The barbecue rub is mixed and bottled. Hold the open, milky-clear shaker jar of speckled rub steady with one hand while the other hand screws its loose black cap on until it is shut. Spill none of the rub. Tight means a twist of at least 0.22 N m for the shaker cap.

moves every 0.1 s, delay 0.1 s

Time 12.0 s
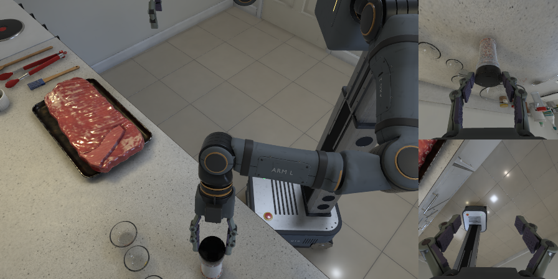C551 R454649508500600500503500600106e530619506 L500669313495591458599500488058e585617329

L501499501
L501502501
L502504501
L502505502
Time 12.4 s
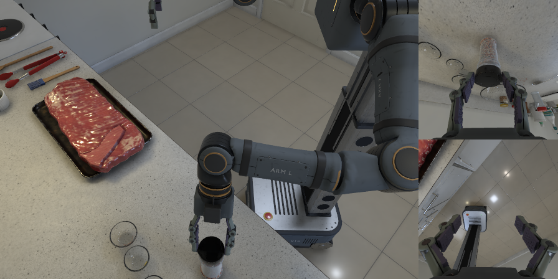C551 R454649508500600500503500600106e530619506 L500670313495591458599500488058e584618330

L502504501
L502504501
L502504501
L502504501
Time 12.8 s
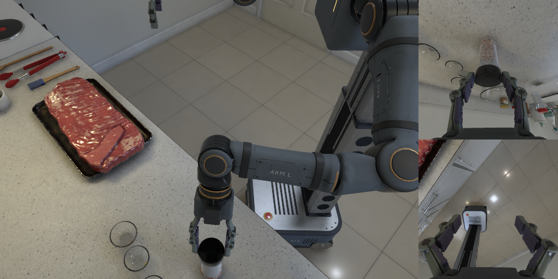C551 R454649508500600500503500600106e530619506 L500672313495591458599500488058e584620331

L502498501
hold
hold
hold
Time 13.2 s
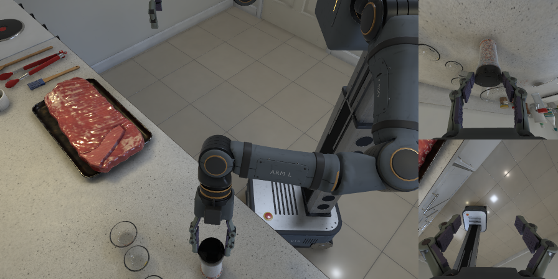C551 R454649508500600500503500600106e530619506 L500672313495591458599500488058e584620331

hold
hold
hold
hold
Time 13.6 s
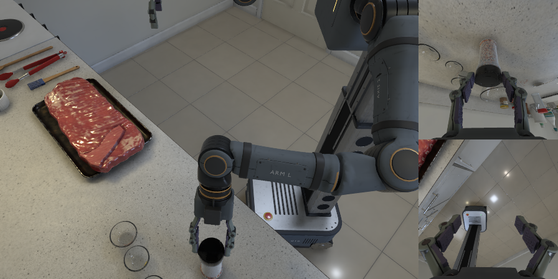C551 R454649508500600500503500600106e530619506 L500672313495591458599500488058e584620331

L502498501500500500522
hold
hold
hold
hold
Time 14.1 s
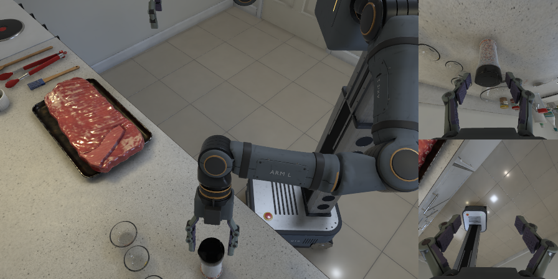C551 R454649508500600500503500600106e530619506 L500672313495591458599500488079e584620331

hold
L502498501500499501514
L502495503499497502500
L502493506498493505500
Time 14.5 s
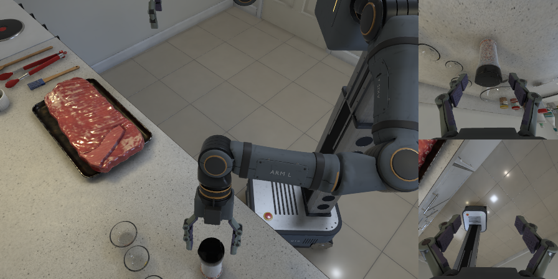C551 R454649508500600500503500600106e530619506 L500672313495591458599500489090e584620331

L502494508496487509500
L503497509495480515500
L503500509494473520500
L503502510493470524500
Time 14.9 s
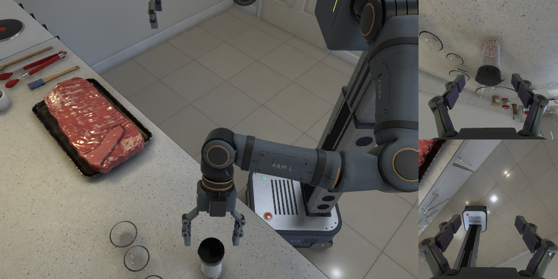C551 R454649508500600500503500600106e530619506 L500671316491588453599514507095e585620331

L502503510494468527500
L503502510495468529500
L503501510496468531500
L504501510497469532500
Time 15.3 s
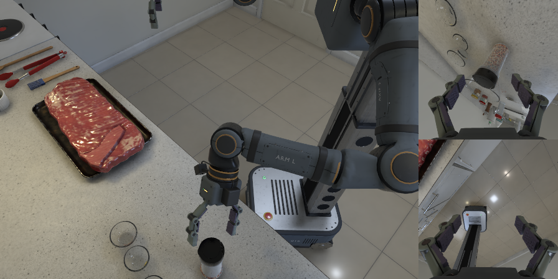C551 R454649508500600500503500600106e530619506 L500672319484580442578546542095e589625333

L505500509497470533500
L505499509498471534500
L506499509499472534500
L506499509500473535500
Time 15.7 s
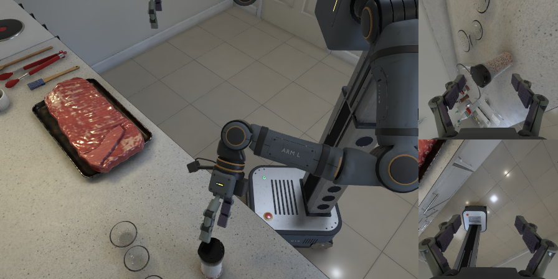C551 R454649508500600500503500600106e530619506 L502672322476570432532571562095e593631338

L507499509501474536500
L507499508502475538500
L507499508502476538500
L507500507502476539500
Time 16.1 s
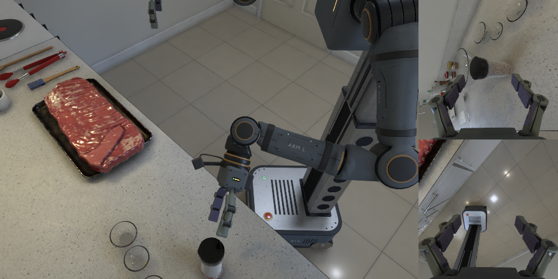C551 R454649508500600500503500600106e530619506 L503672325470559425477572566095e598638345

L507500508503477539500
L507500508503479540500
L507500509503480540500
L507501509503482539500
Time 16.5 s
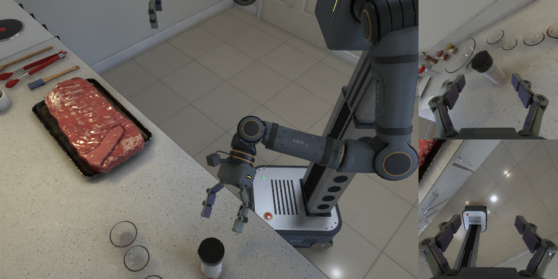C551 R454649508500600500503500600106e530619506 L506673328466547418429545555095e604646355

L506500508504484536500
L506500507503488529500
L505499504502492521500
L503499503501495512500
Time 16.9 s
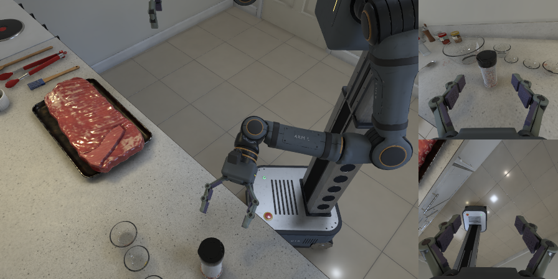C551 R454649508500600500503500600106e530619506 L507673330465536414409507540095e608651365

L502499501500498506500
hold
hold
hold
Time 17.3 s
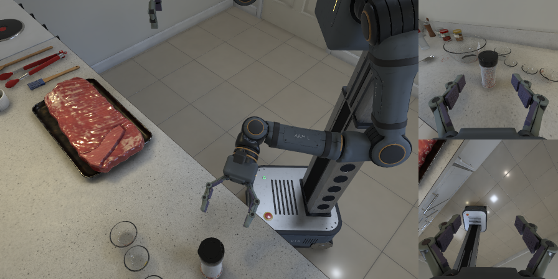C551 R454649508500600500503500600106e530619506 L508673331465534413407500537095e609652368

hold
hold
L500499500
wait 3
L500504497500500500491
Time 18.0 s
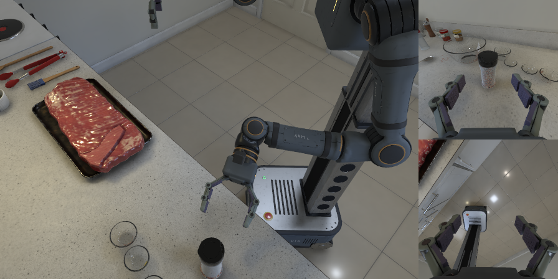C551 R454649508500600500503500600106e530619506 L508673331465534413407500537095e608652368

L498510492
L494519483
L491526475
L489527469
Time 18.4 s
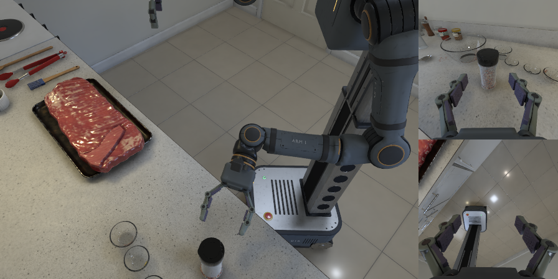C551 R454649509500600500503500600106e530619506 L506678327465534413407500537086e607652367

L488524467
L490517470
L492512475
L494506483
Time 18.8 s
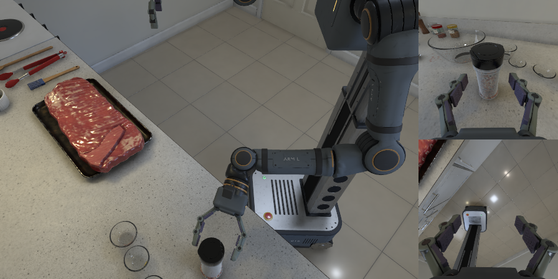C551 R453649508500600500503500600106e530619506 L501687315465533412407500537086e602650362

L496503490
L499500496
L500499499
hold
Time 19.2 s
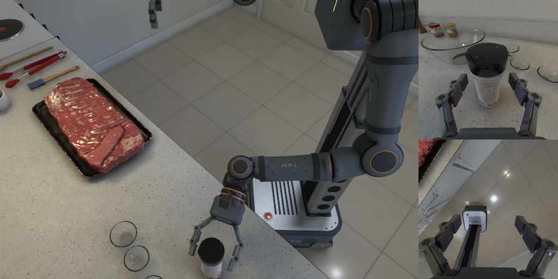C551 R454649508500600500503500600106e530619506 L500688311465534413407500537086e599649360

L501499501500500500460
L501499501500500500460
L501499501500500500460
L501498501500500500464
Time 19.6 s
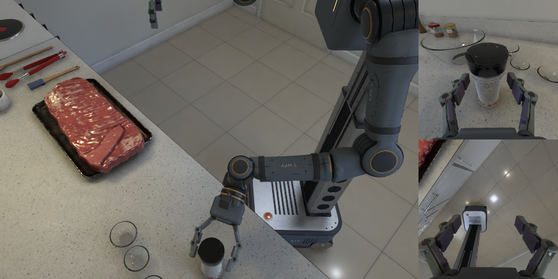C551 R454649508500600500503500600106e530619506 L500689311465534413407500537074e599649359

hold
hold
hold
hold
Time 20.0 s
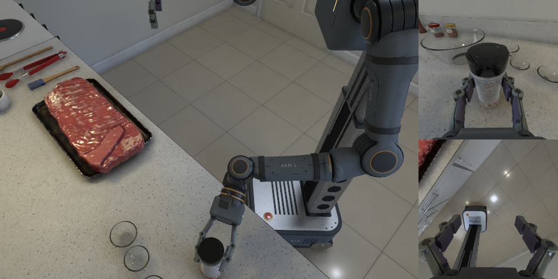C551 R454649508500600500503500600106e530619506 L500689311465534413407500537050e599649359

hold
L501498500500500500490
hold
hold
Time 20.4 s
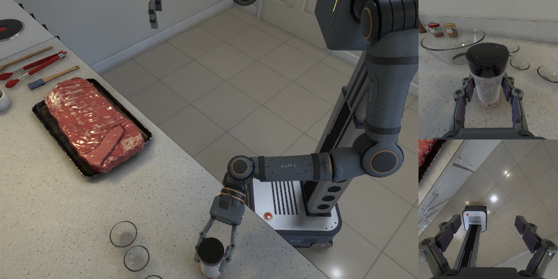C551 R454649508500600500503500600106e530619506 L500689311465534413407500537050e599649359

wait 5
L502498502
hold
hold
hold
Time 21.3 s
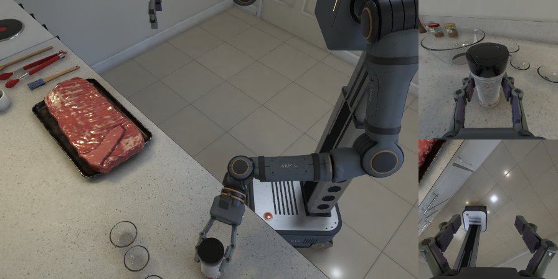C551 R454649508500600500503500600106e530619506 L500689311465534413407500537050e599649359

hold
L501497501
L501496501
hold
L501496501
L501496501
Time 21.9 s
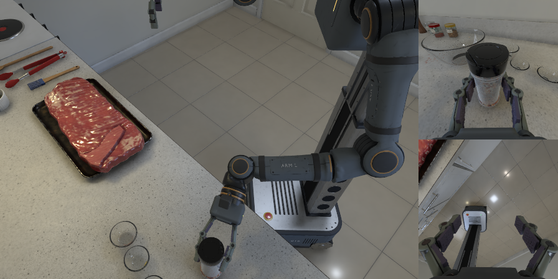C551 R454649508500600500503500600106e530619506 L500688311465534413407500537050e599649359

L501495501
L501494501
L500492502500501500500
L499490503
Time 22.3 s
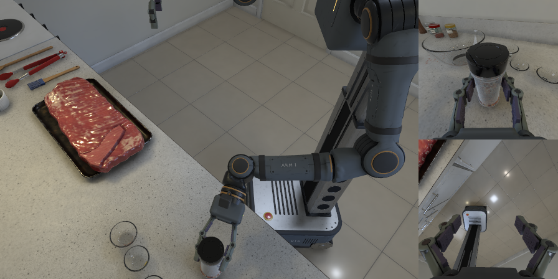C551 R454649508500600500503500600106e530619506 L500687311465534413407500537050e599649359

L495487507500504501500
L490485511499506501500
L483483517499510501500
L477481523500513501500
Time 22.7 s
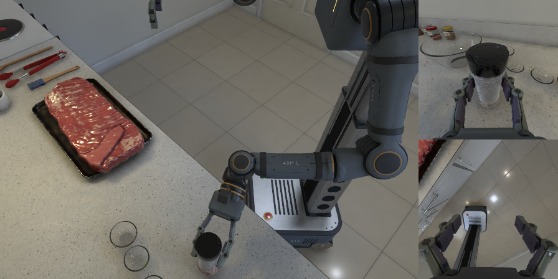C551 R454649508500600500503500600106e530619506 L497683313461534414409500541050e600648357

L471480530500517501500
L467481535500519500500
L464481539500521500500
L463481541500522500500
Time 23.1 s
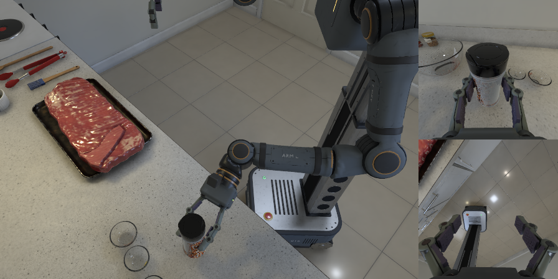C551 R454649508500600500503500600106e530619506 L488677323446534423418500558050e599649358

L463482542500522500500
L463482543500522499500
L463482543500522499500
R502499501500500500474 L463481544500522500500
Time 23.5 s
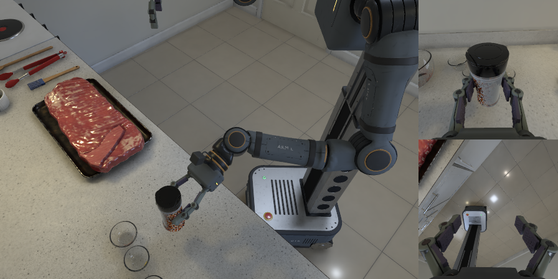C551 R454649508500600500503500600106e530619506 L474671337428534440436500577050e596651362

R501500499500497500500 L463481544500522500500
R500500496499494501500 L463482544500522500500
R498501491499488501500 L463482544500521501500
R496502487499484502500 L463482543500521501500
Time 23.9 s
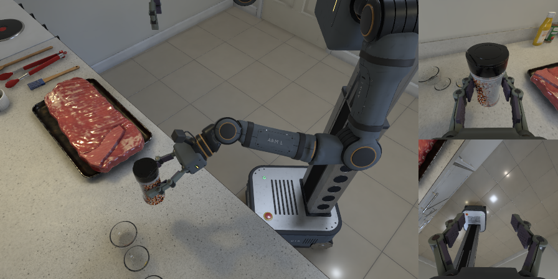C551 R453649508500600500500500600088e530619506 L460666353415535461458501591050e590653367

R495503484499480502500 L463482544500521501500
R495503483498478502500 L464482544500521501500
R495503482498477503500 L465484545501521501500
R495503483499478503500 L466486546501521500500
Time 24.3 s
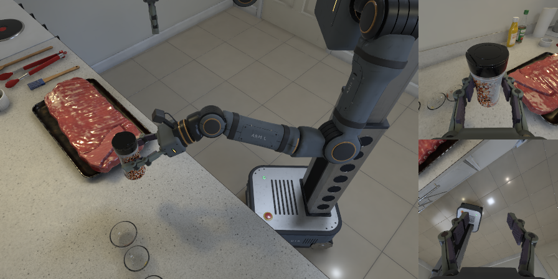C551 R451650502498600498477501597080e530619503 L447660369408534483482501598050e580654373

R495503483499478503500 L467487547501521500500
R495502483499478503500 L468489549500521500500
R495502482499478503500 L471491551501521500500
R496503482499478503500 L475493553501522500500
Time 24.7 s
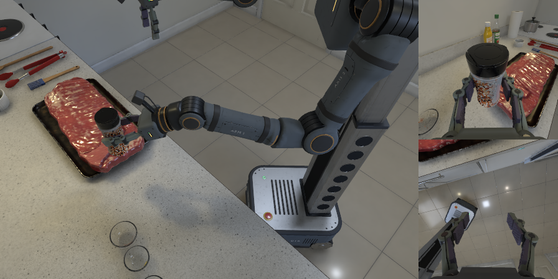C551 R448652496496600496450501587080e529618500 L434656385406534507507501600050e568653380

R496503482499478504500 L479496555501522500500
R496503483499478504500 L483498556500522500500
R497503483499478504500 L488501557500522500500
R497503482500478504500 L492502557500522500500
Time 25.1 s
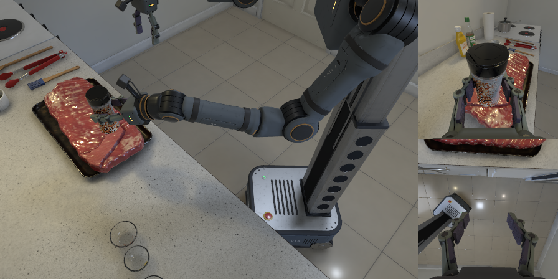C551 R446653489493600494428499569080e529617497 L425655405411535531533500594050e557649387

R497502482500478504500 L497505558500522500500
R497502482500478504500 L501507558501522500500
R497502482500478504500 L507511558501522500500
R497503482500478504500 L511513557500521500500
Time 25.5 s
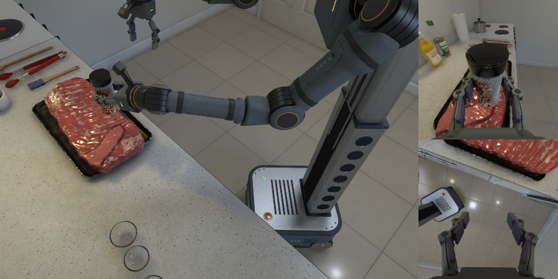C551 R444655482491599491412496547080e529616494 L423658425423535554557501582050e549644394

R497503482500478505500 L516516556500520500500
R498503483500478505500 L519518554500520500500
R499502482500478505500 L523520551500519500500
R499502483500478505500 L526522549500518500500
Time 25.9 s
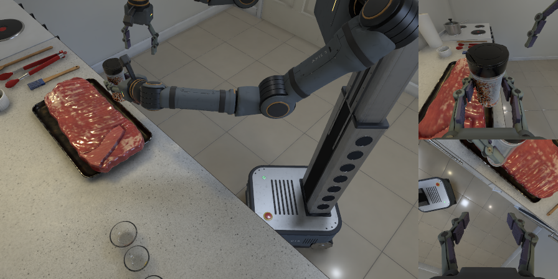C551 R442656476488599489402491520080e529614492 L427664445439534571576501565050e544641400

R498502484500480505500 L528525546500516499500
R499502486500483504500 L530526544500515499500
R500500490500488503500 L531525540500513500500
R502500493500492502500 L530523534500512500500
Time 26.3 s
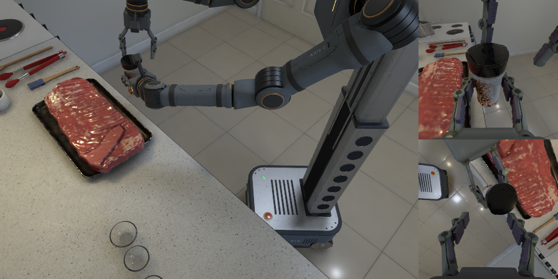C551 R440658470486598486401485494080e529613490 L436673462455534582588500548050e542638406

R502499497 L526520528500509500500
R502499499500498501500 L521515521500507500500
L516510514
L511506508500503500500
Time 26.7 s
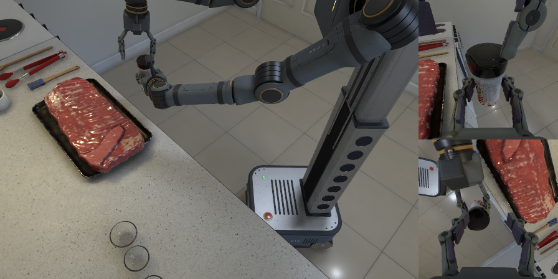C551 R440658468486598485402484487080e529613489 L445681473465534587593500537050e542638410

L507502504
R503499500
hold
hold
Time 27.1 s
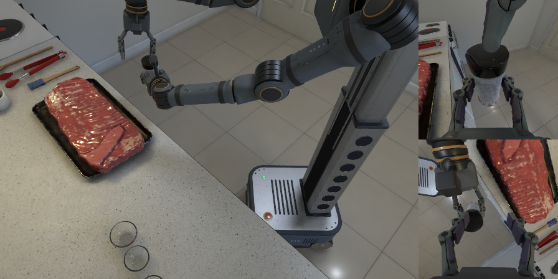C551 R440658468486598485402483487080e529613489 L447683475468534588594500534050e542637411

hold
hold
L503498499
R504498500
R505497500 L503498498
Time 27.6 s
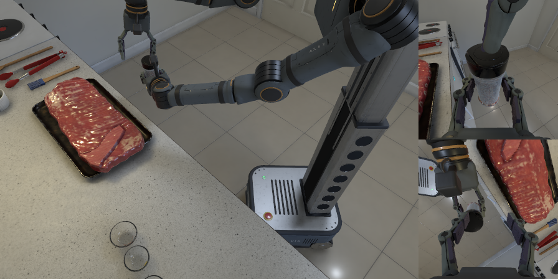C551 R440658468486598485402484487080e529613489 L447683475468534588594500534050e542637411

hold
hold
hold
R506500504501500500497
R510502507502500499497
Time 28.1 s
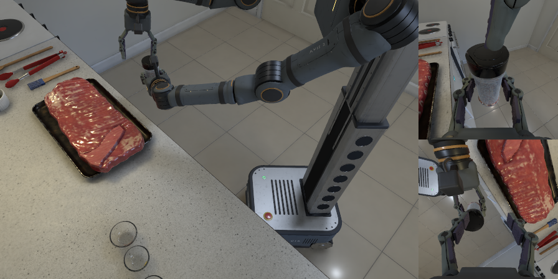C551 R441658468486598485402483487080e529614489 L448683475468534588594500534050e543638410

R517506513504500496500
R521510516507500493500
R520513516509500491500
R516513512509500491500
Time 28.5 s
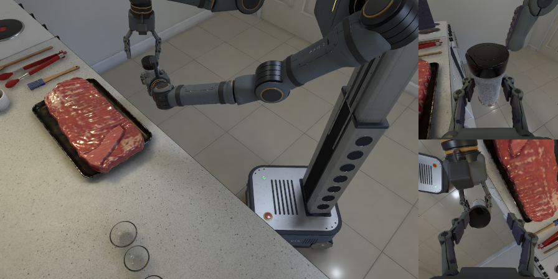C551 R445660472489599489402488486079e531618489 L448683475468534588594500534050e543638410

R511513508508500493500
R507513505506500495500
R504511502
R503508501
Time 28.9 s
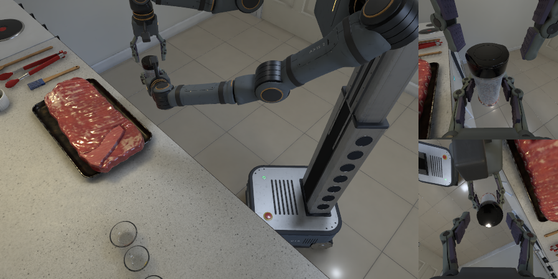C551 R449665475499600499401499486077e530616488 L448684475468534588594500534050e543638410

hold
hold
R503499500
R503499500500500500474
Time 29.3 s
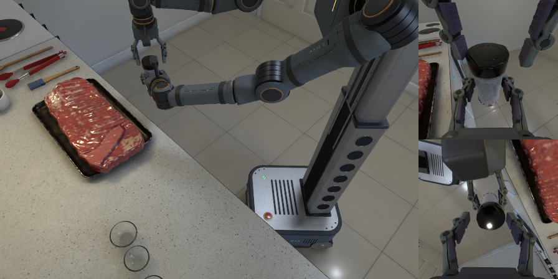C551 R449668475500600500401500486077e530616489 L448683475468534588594500534050e543638410

hold
hold
hold
hold
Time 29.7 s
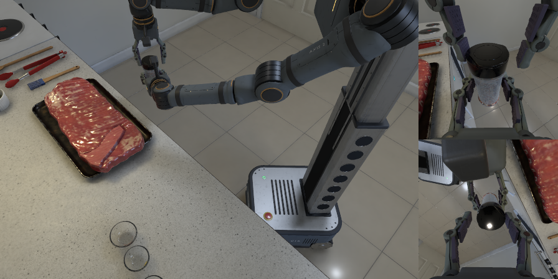C551 R449668475500600500401500486066e530616489 L448684475468534588594500534050e543638410

hold
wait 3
R505500500500500499490
hold
hold
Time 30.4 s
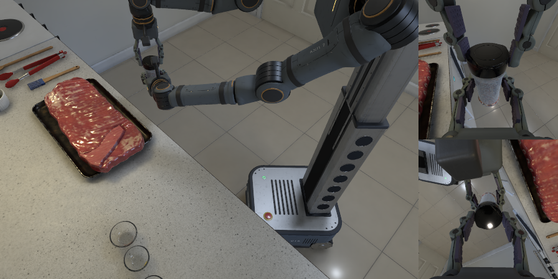C551 R448667475499600500401499486058e530616489 L448684475468534588594501534050e543638410

hold
hold
hold
R504500501500505499500
R502501501500510499500
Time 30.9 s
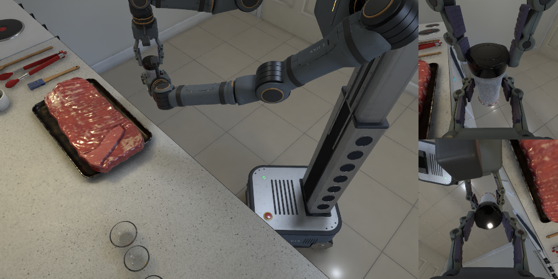C551 R448667475499600500401499486058e530616489 L448684475468534588594501534050e543638410

R502501501500516499500
R503501501500521499500
R503501501500534500500
R504501501500547500500 L502496499
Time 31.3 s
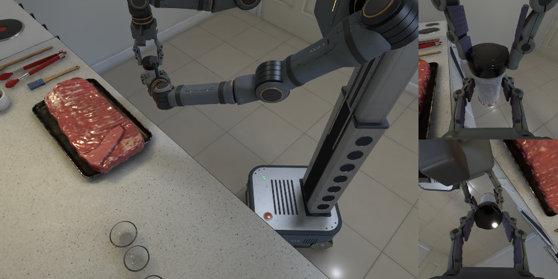C551 R448668475500600500400500503058e529614489 L448684475468535588594500534050e543638410

R504501501500556500500
R504501501500559499500
R503501501500559499500
R503501501500560499500
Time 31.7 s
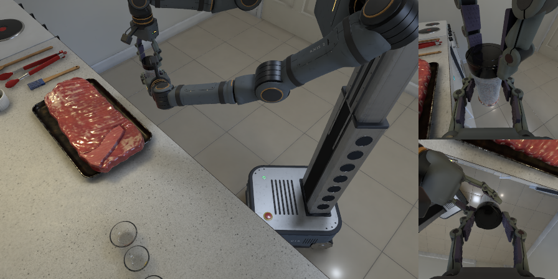C551 R448668475499600500421500561058e530615489 L448684475468535588594500534050e543638411

R503501501500560500500
R504501501500560500500
R504501501500559500500
R504502502500559499500
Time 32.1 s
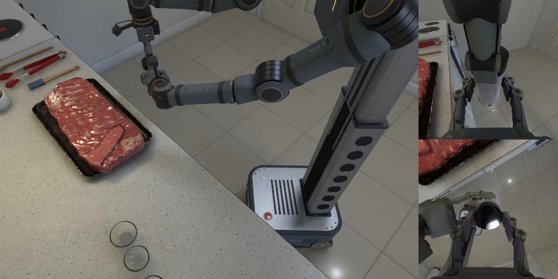C551 R448668475499600500484500599058e530615489 L448684475468535588594500534050e543638411

R503502502499559499500
R503502502499560499500
R503501502500560500500
R503501502500560500500
